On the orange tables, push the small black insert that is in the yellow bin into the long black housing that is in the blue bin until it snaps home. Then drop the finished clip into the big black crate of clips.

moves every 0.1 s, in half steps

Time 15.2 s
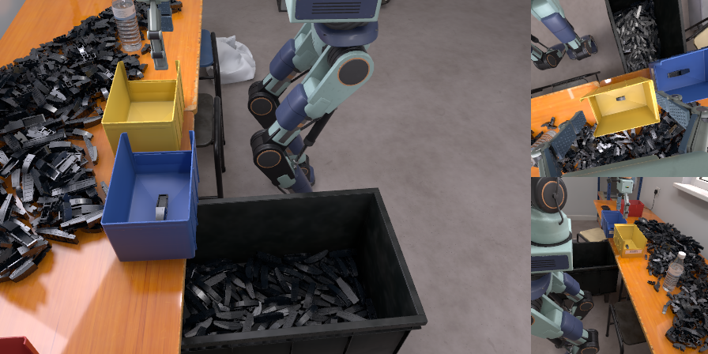C548 R447626456500600500506500400138e494505509

R500500500500500500460
R488504507500514500460
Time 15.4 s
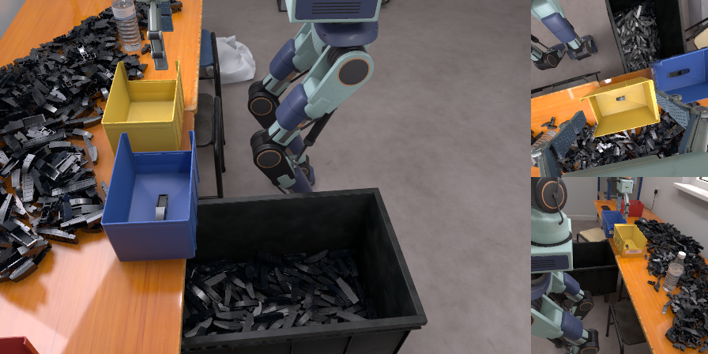C548 R447626456500600500507500400138e494505509

R469512518500534500460
R456522524500550500460
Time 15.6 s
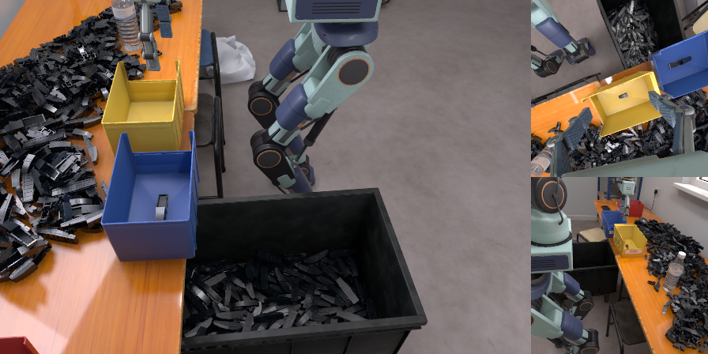C548 R444627457500600500494500400118e493506509

R455530525500556500460
R460538524500558500460
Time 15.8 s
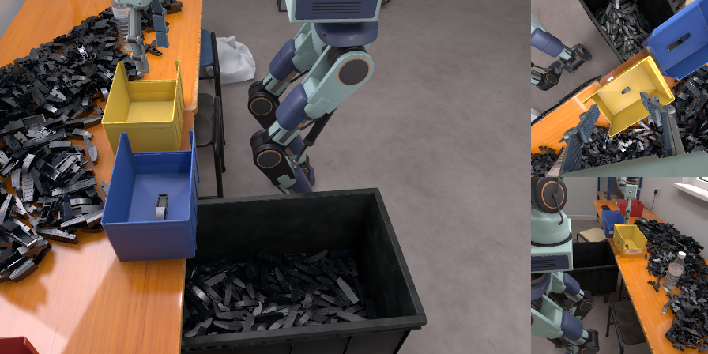C548 R439630460500600500474500404089e491508507

R464544522500558500460
R467552517500560500461
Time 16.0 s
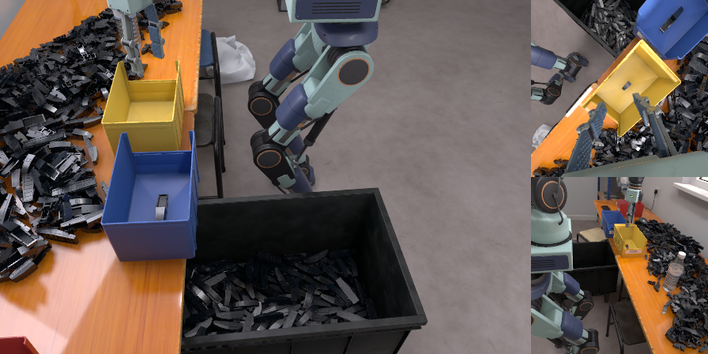C548 R434637463501600500448500415053e488510505

R475556512499558502500
R482558510501558503500
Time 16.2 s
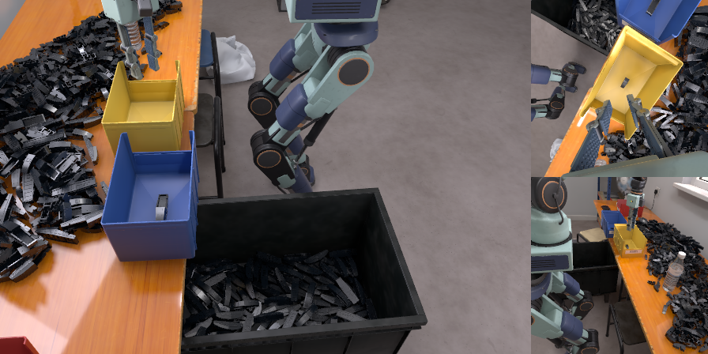C548 R431643464500600500430500428036e486514502

R487560508502558501500
R491562506500558500500
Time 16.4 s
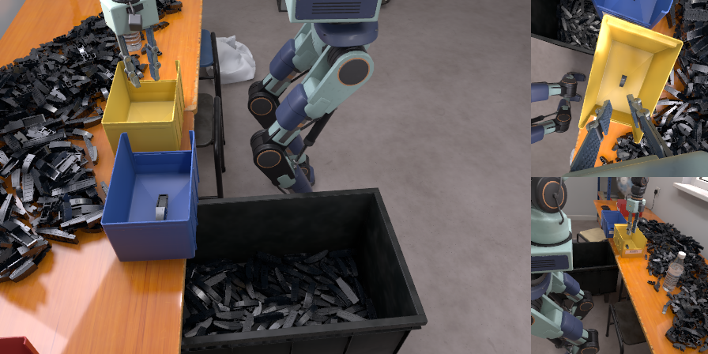C548 R430650465500600500416501446036e484517499

R492562505499558502500
R495560504499558502500
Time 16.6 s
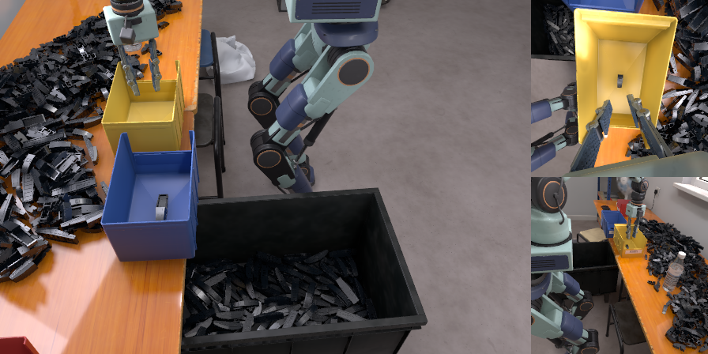C548 R429656466500600500406500465036e483521495

R497560501500558500500
R500556500500544500500
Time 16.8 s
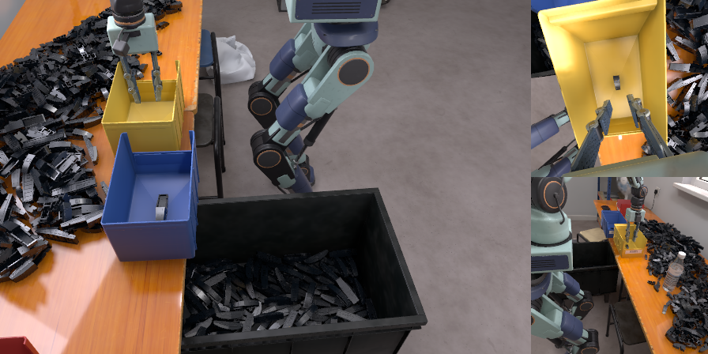C548 R429663466501600500401501486036e481526492

R499546502499526502500
R500530500499510502500
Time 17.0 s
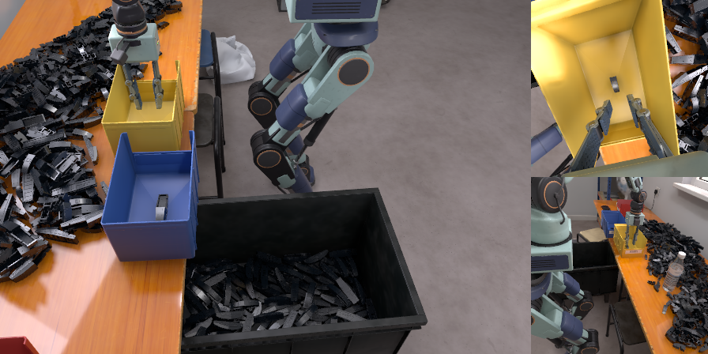C548 R429667466500600500400500493036e480529490

R500518500
R501510498500500500500
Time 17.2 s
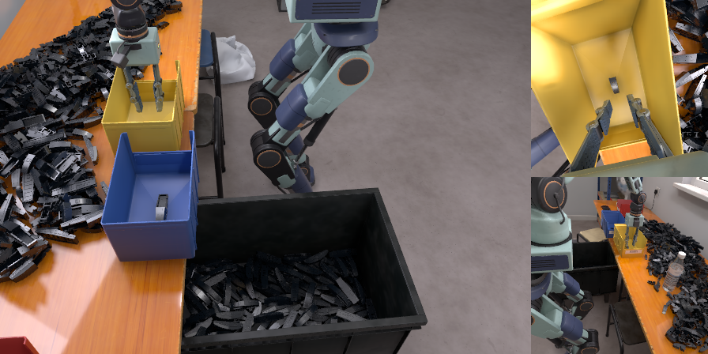C548 R429669466500600500400500493036e479530489

hold
hold
R501502498
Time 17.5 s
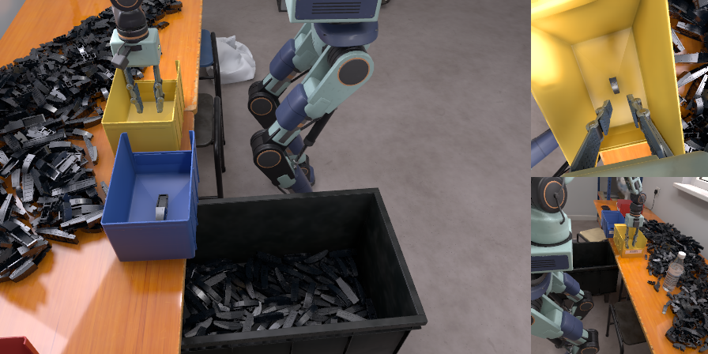C548 R429669466500600500400500493036e479531489

R502512487500498500500
R505524474
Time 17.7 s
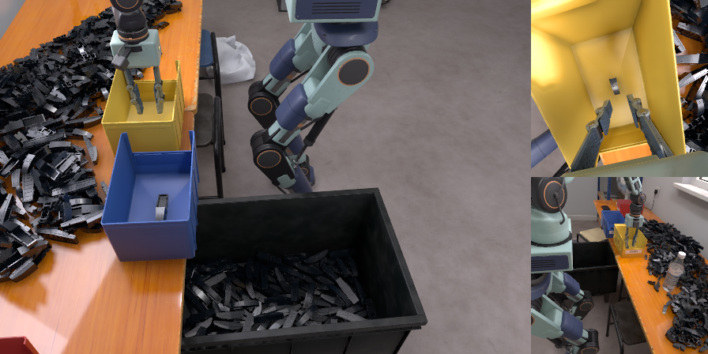C548 R429670465500600500400500493036e479532488

R506530476500498500500
R505528482
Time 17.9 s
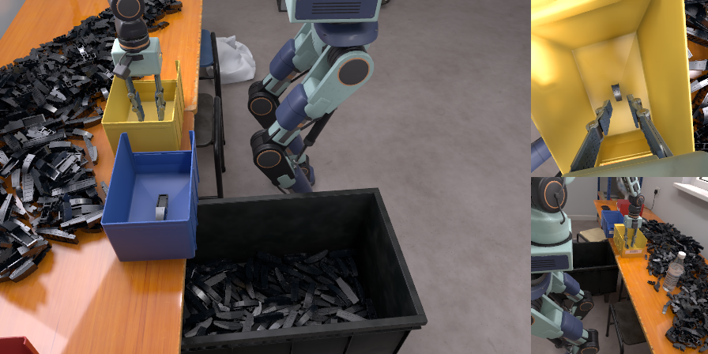C548 R430674462500600500400500492036e479535486

R501518491
R501508496
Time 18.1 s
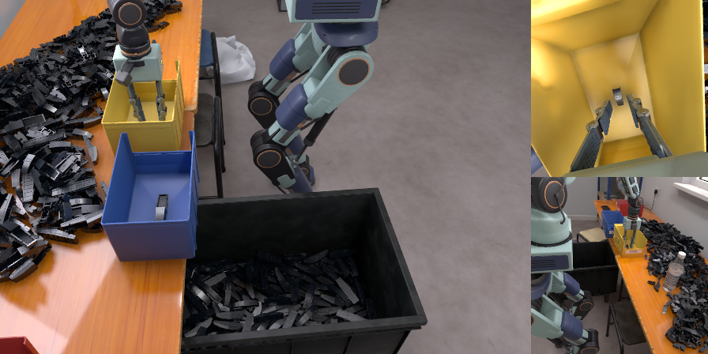C548 R430676461500600500400500492036e478536485

R498502499
hold
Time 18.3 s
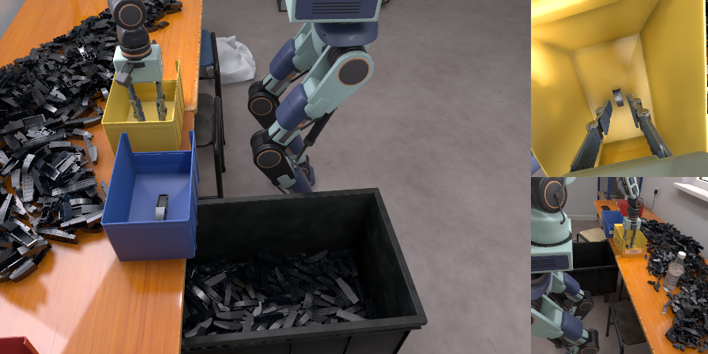C548 R430676460500600500400500492036e478537485

hold
hold
R500500500500500500464
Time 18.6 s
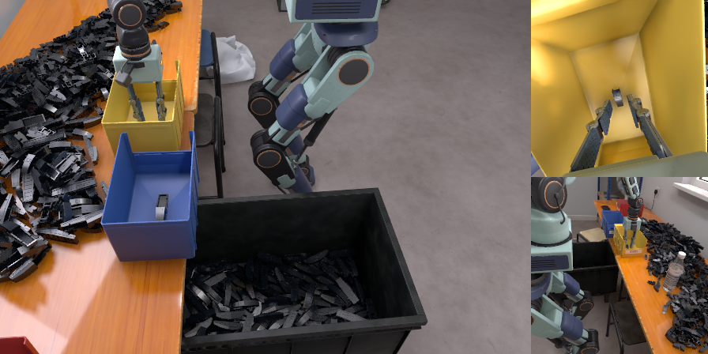C548 R430676460500600500400500492036e478537485

hold
hold
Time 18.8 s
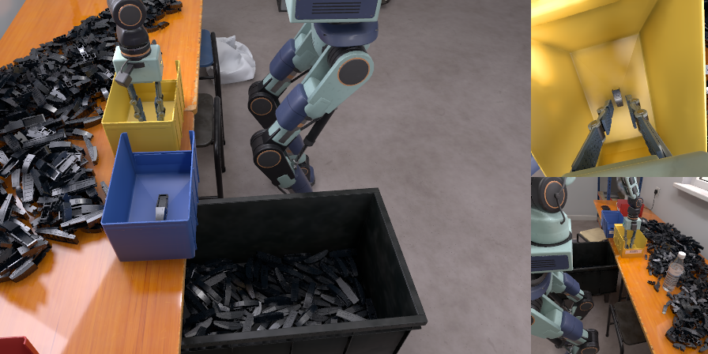C548 R430676460500600500400500492025e478537485

hold
hold
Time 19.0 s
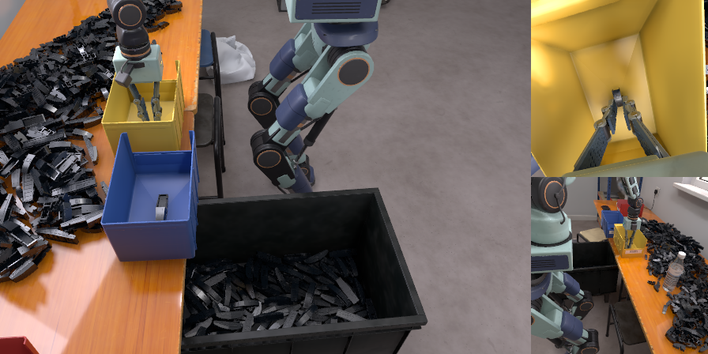C548 R430676460500600500400500492014e478537485

hold
R501492498
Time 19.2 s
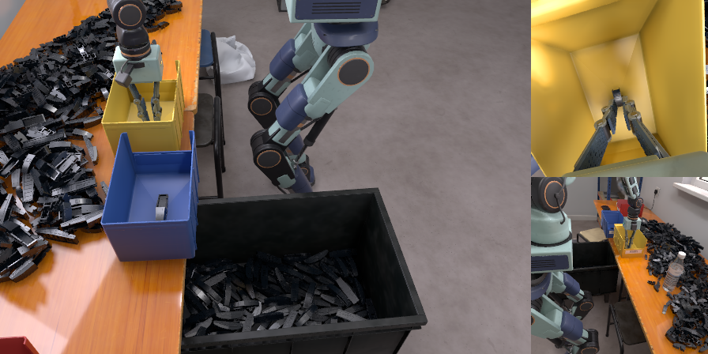C548 R430676460500600500400500492013e478537485

R503476495
R504454486
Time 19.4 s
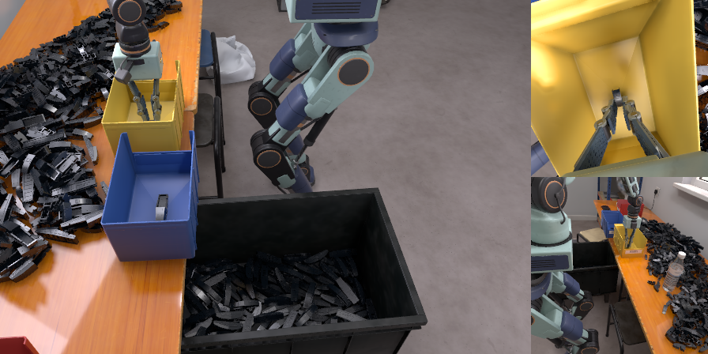C548 R430673459500600500400500492013e479535485

R506434480
R508420474
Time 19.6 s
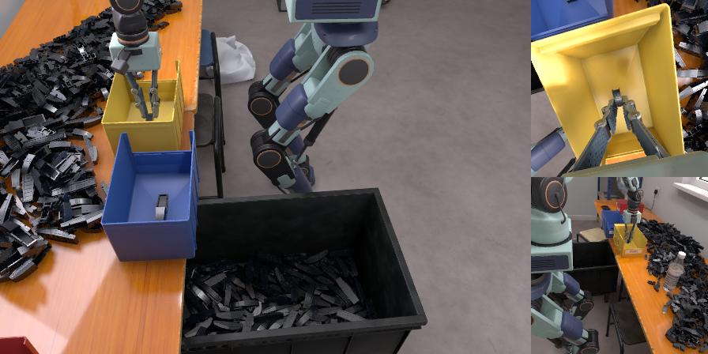C548 R431665457500600500400500492013e482531486

R511410469
R512408460
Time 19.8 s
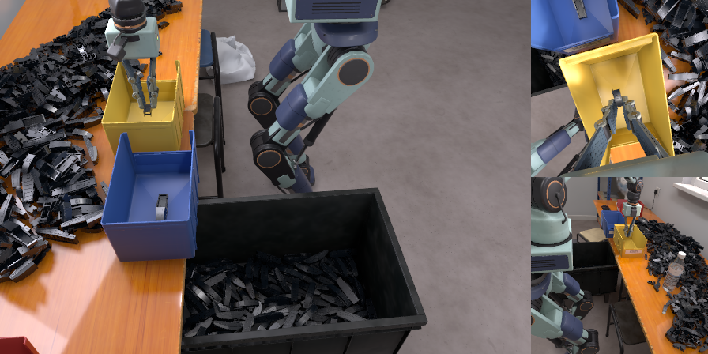C548 R432655453500600499400500492013e487526487

R516410450
R519420438
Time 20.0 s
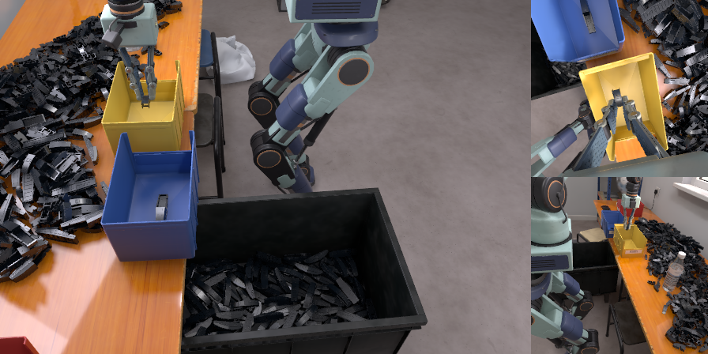C548 R434645448500600500400500492013e491522487

R523436424
R525460414502502501500
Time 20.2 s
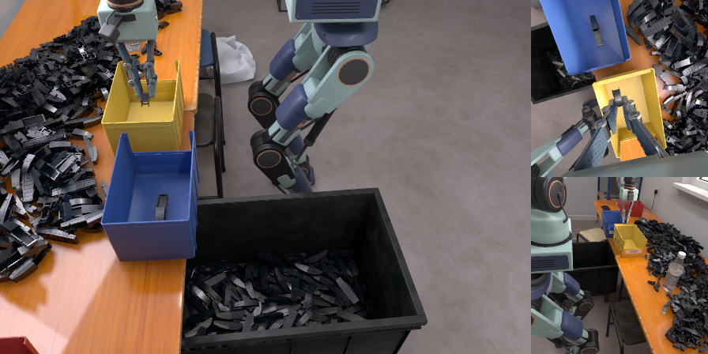C548 R437639439500600500400500492013e495522486

R528490406
R528520406
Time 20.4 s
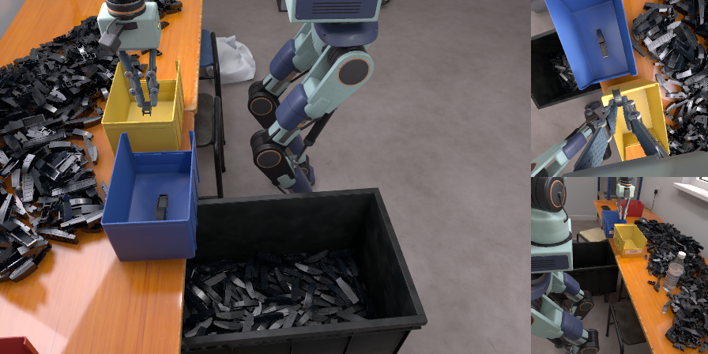C548 R440639429499600501400500493013e497525482

R526544412498500499500
R523562424
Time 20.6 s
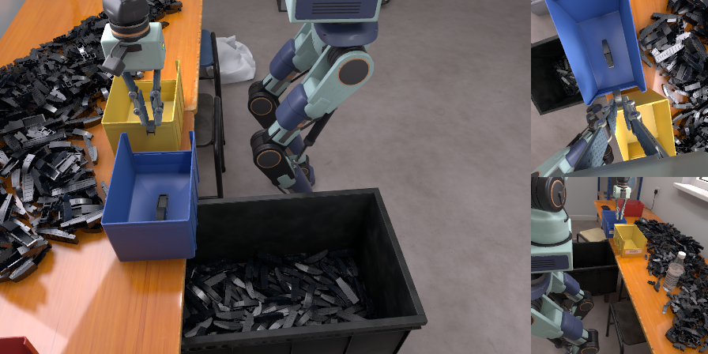C548 R443644420500600501400500493013e497532477

R520572437
R513574451
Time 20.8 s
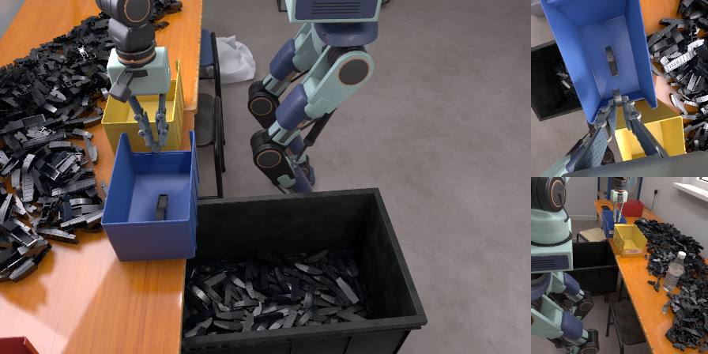C548 R445652413500600501400500493013e496539472

R510566463
R508552474
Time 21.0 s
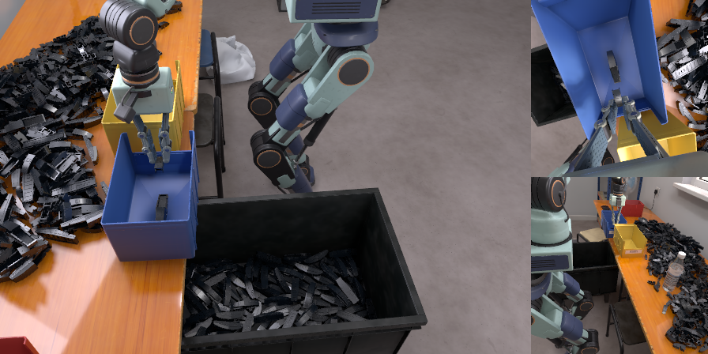C548 R446659410500600501400500493013e496546469

R505540482
R502528489
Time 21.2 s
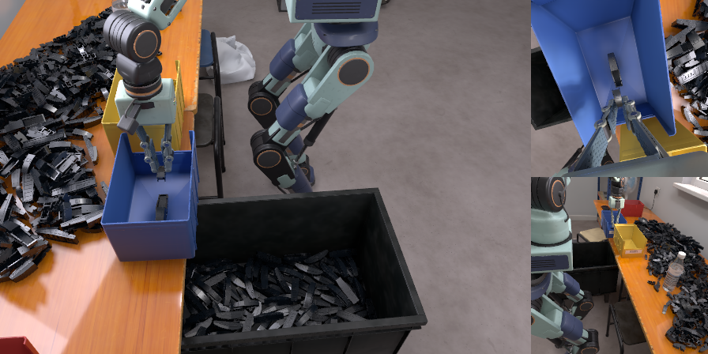C548 R446662408500600501400500493013e495550467

R502516494
R502508497
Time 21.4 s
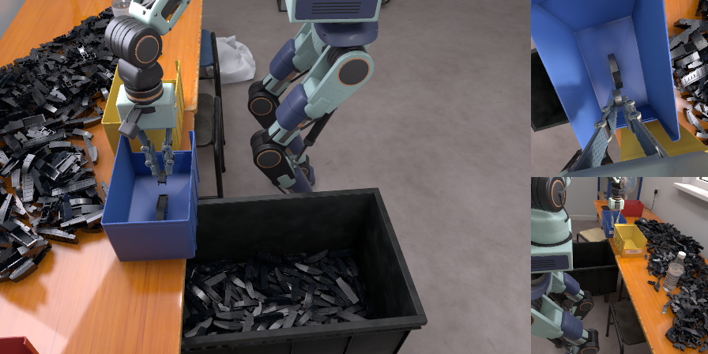C548 R446664407500600500400500493013e495551467

hold
hold
hold
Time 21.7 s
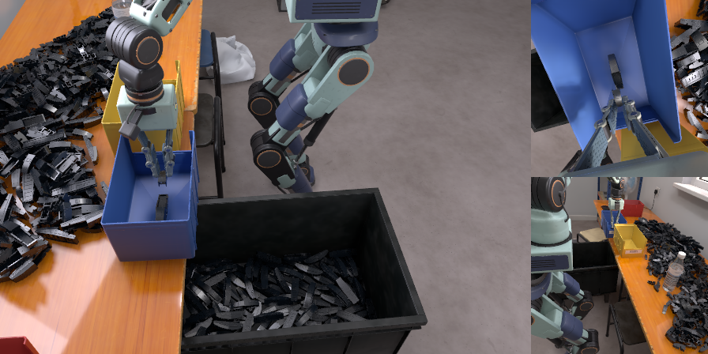C548 R447664407500600500400500493013e495551467

R497510486500502512500
R495520471498502525500
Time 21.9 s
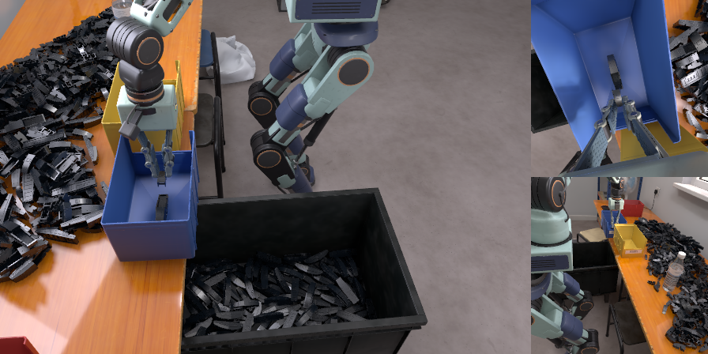C548 R446664407499600500400499493013e496552466

R497524467497500529500
R496522473500500526500
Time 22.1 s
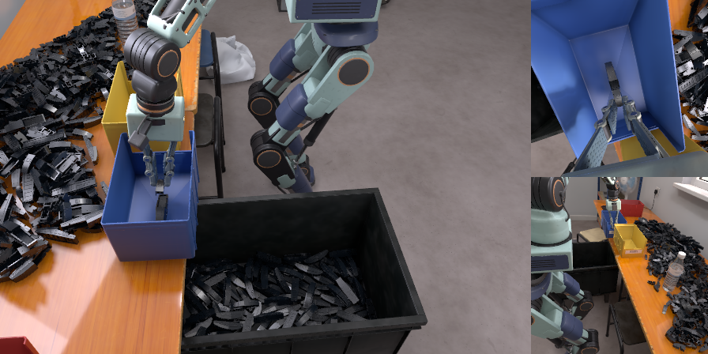C548 R446667403489599499401489494013e502554463

R497516483499500516500
R499510490
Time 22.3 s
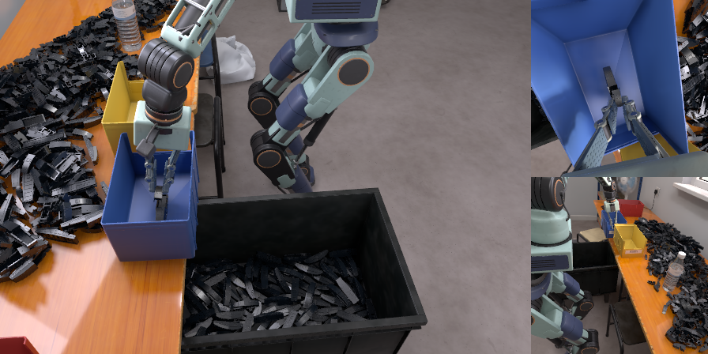C548 R446670401480598499402480494013e506556462

hold
hold
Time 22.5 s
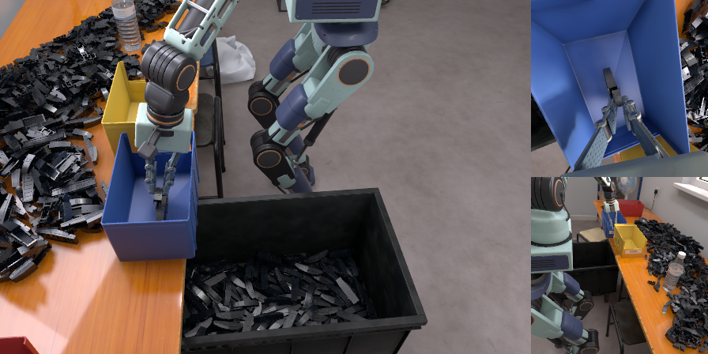C548 R445670400479598499402479493013e506557461

hold
R503506499
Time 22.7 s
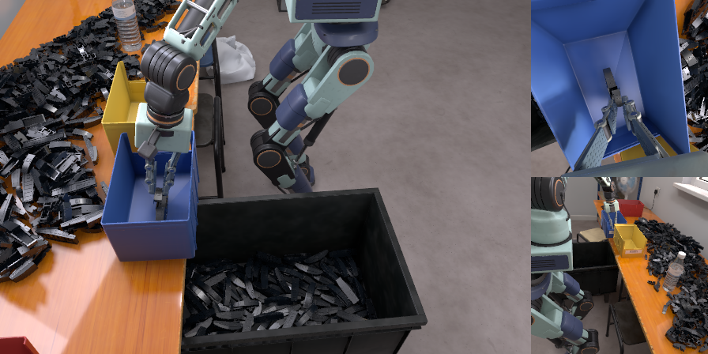C548 R446670400479598499402479494013e506557461

R507512500
R508514498
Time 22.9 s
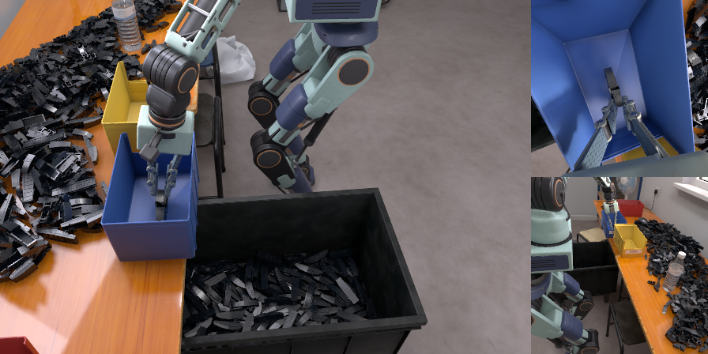C548 R446672400479598499402479494013e506557461

R507512500
R506512499
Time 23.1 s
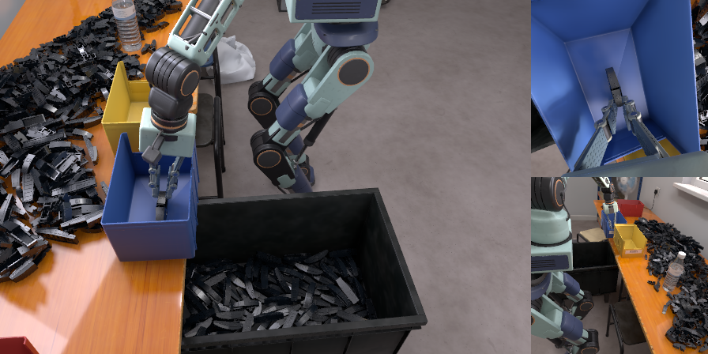C548 R447673400479598499402479494013e506558461

R504512501499500497500
R500508500500500488500
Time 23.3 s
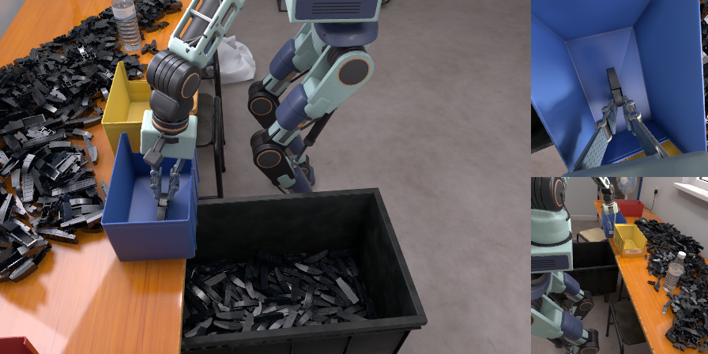C548 R448674400481598499402481494013e506559461

R494504498501500477500
R491502499501500472500
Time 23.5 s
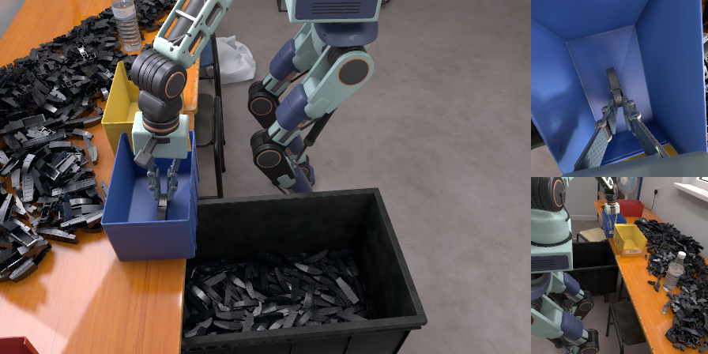C548 R447674400487599499401487493013e501561462

R491502499501500472500
R496500499
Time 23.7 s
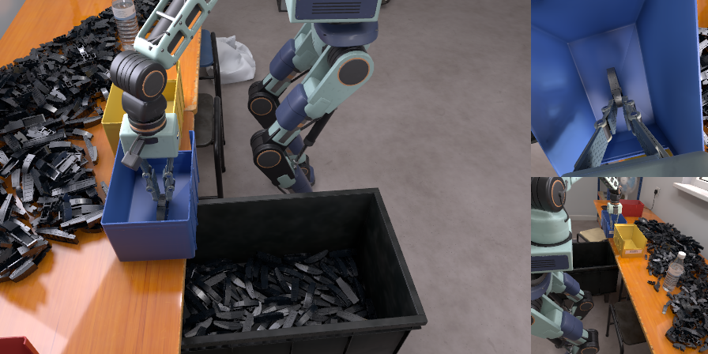C548 R446675400498600500400498493013e494566464

R499500502500500493500
hold
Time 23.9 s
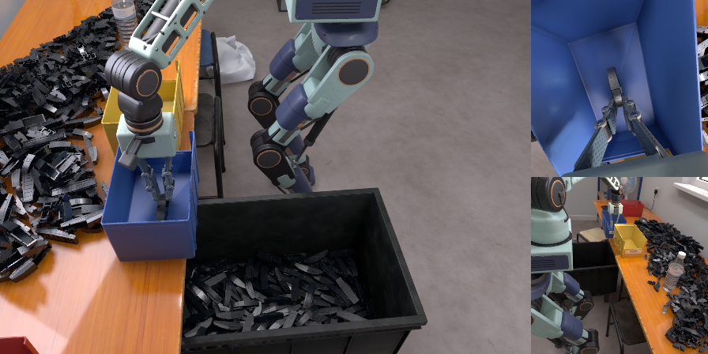C548 R446674400501600500400501493013e492567464

hold
R500506500
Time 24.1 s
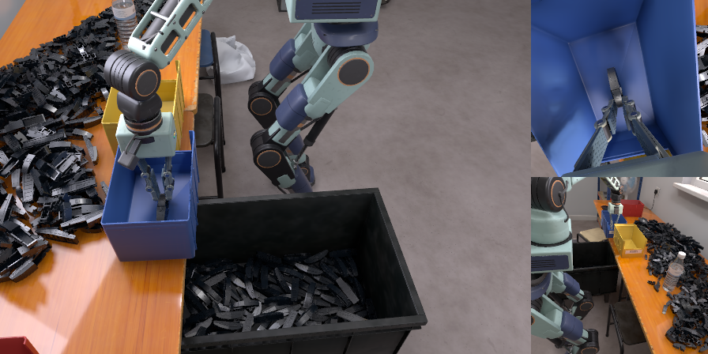C548 R446675400501600500400501493013e492567464

R500512500
R500516500
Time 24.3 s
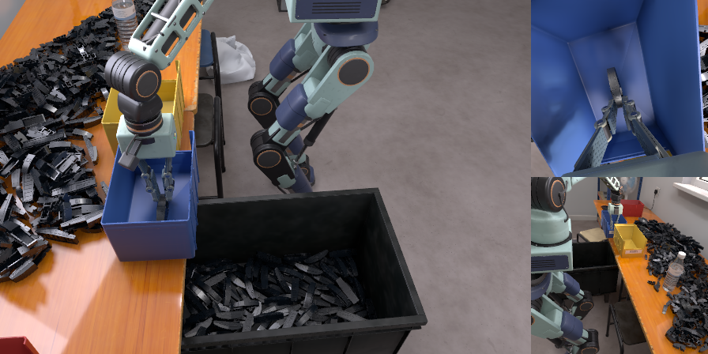C548 R446675400501600500400501493013e492567464

R500522500
R502524501
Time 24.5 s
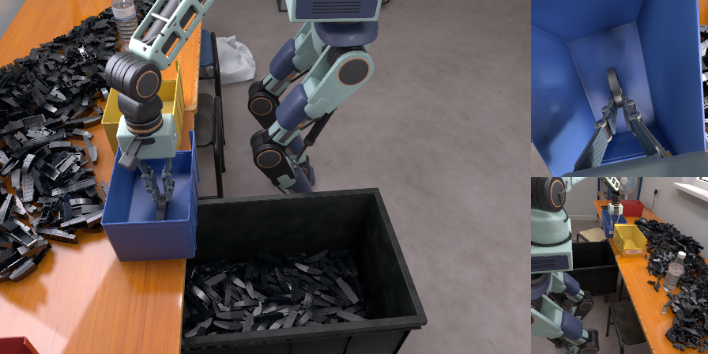C548 R446676400501600499400501493014e492568464

R502528501
R502528501502500501500
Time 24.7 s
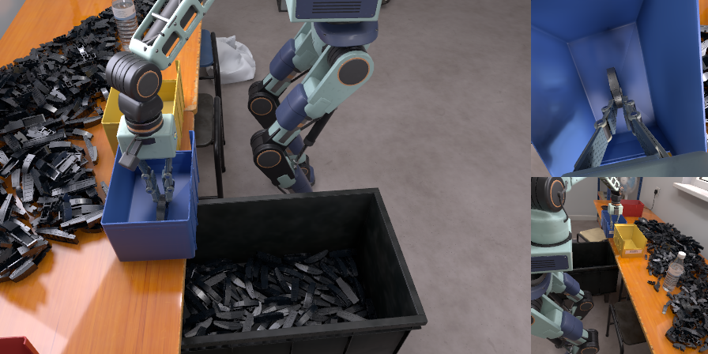C548 R446676400500600499400500493013e492568464

R502526501
R502514501
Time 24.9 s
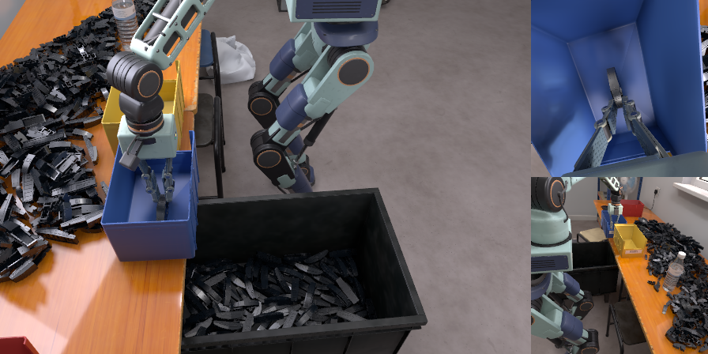C548 R446676400500600499400500493013e492567464

R500500500
R500486500
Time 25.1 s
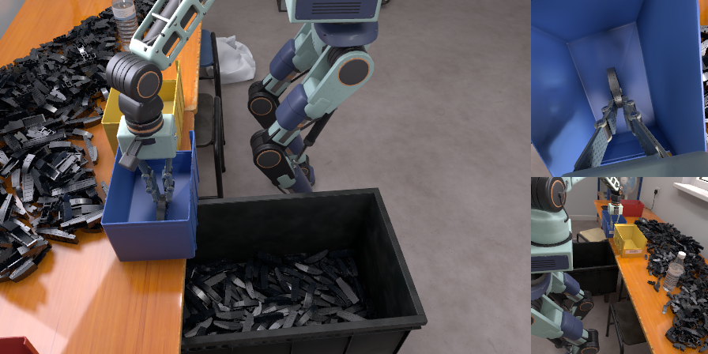C548 R446675400500600500400500493013e492567464

R500472500
R500464500
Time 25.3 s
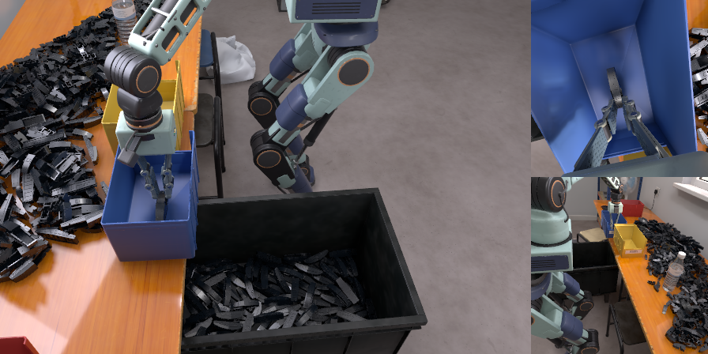C548 R446672400500600500400500493013e493565464

R500466500
R499476502
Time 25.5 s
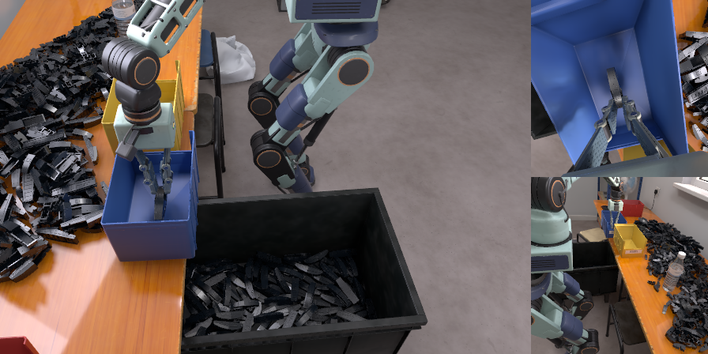C548 R446668400500600500400500493013e493563465

R500486500
R500494500
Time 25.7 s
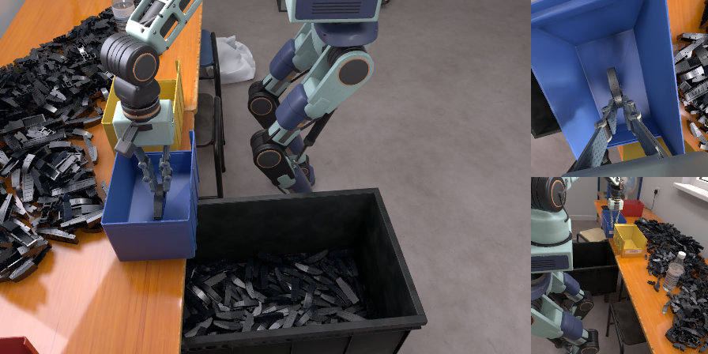C548 R446667400500600500400500493013e493561465

hold
hold
hold
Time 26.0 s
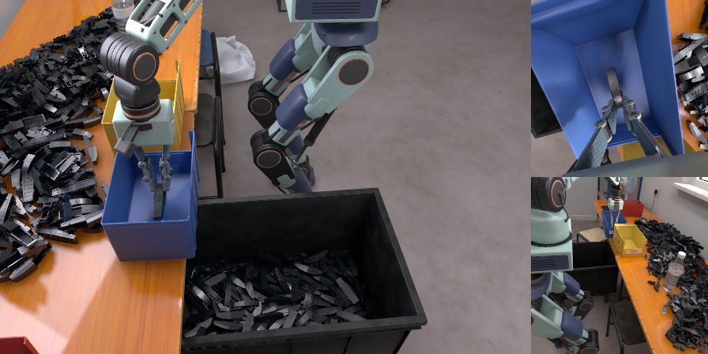C548 R446667400500600500400500493013e493561465

R503476502
R508450503
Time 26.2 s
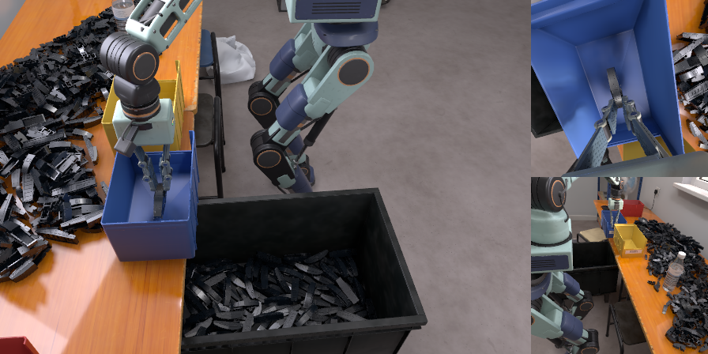C548 R446666400500600500400500493013e494560465

R512422503
R518412505
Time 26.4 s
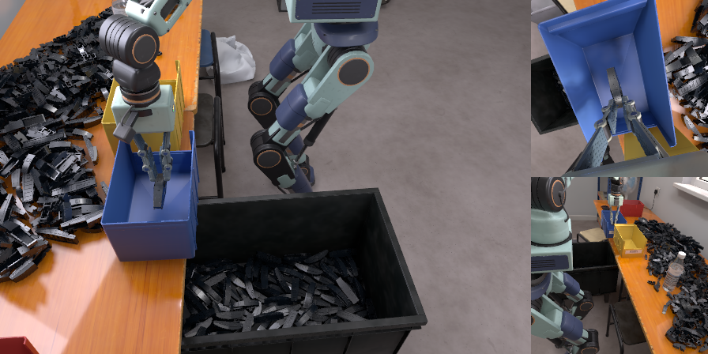C548 R447658400500600500400500493013e495553466

R533406507
R551412514
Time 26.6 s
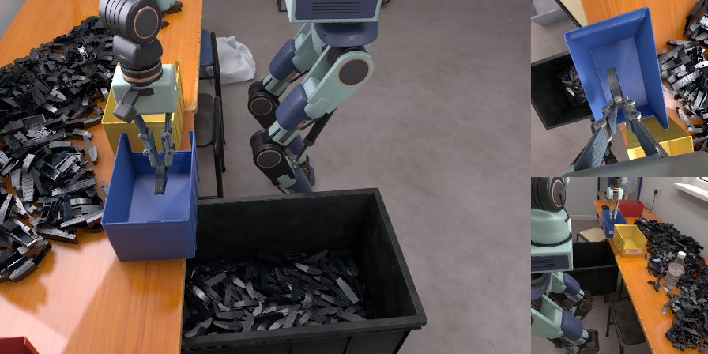C548 R451647401500600499400500494013e499545468

R572430518503496499500
R590452523503492499500
